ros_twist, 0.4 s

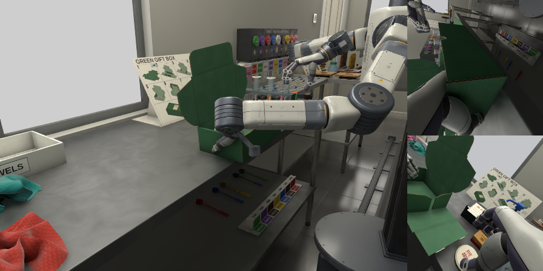R 358 91 161, 24 22 -94, 91 28 30, 66, tips 15 8 124, 21 87 125, 4 91 126, -12 89 122, -27 90 109. L 526 502 23, 62 -25 -74, 30 95 -7, 3, tips 12 -27 123, 21 -45 124, 3 -45 124, -12 -52 120, -27 -49 109. Base. Camera 239 1271 348, 38 -86 -33, -92 -40 -2

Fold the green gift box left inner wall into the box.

right_twist: {linear: {x: 0.060, y: 0.020, z: -0.044}, angular: {x: 0.00, y: 0.00, z: -0.01}}
right_gripper: {position: 0.066}
right_thumb: {thumb_x: 0.000, thumb_y: -0.018, thumb_z: 0.000}
right_index: {index_x: 0.000, index_y: 0.008, index_z: 0.000}
right_middle: {middle_x: 0.000, middle_y: -0.004, middle_z: -0.002}
right_ring: {ring_x: 0.000, ring_y: 0.000, ring_z: 0.000}
right_little: {little_x: 0.000, little_y: 0.000, little_z: 0.000}
left_twist: {linear: {x: 0.001, y: 0.005, z: 0.004}, angular: {x: -0.41, y: 0.13, z: 0.00}}
left_gripper: {position: 0.000}
left_thumb: {thumb_x: 0.000, thumb_y: 0.000, thumb_z: 0.000}
left_index: {index_x: 0.000, index_y: 0.000, index_z: 0.000}
left_middle: {middle_x: 0.000, middle_y: 0.000, middle_z: 0.000}
left_ring: {ring_x: 0.000, ring_y: 0.000, ring_z: 0.000}
left_little: {little_x: 0.000, little_y: 0.000, little_z: 0.000}
cmd_vel: {linear: {x: 0.000, y: 0.000}, angular: {z: 0.000}}
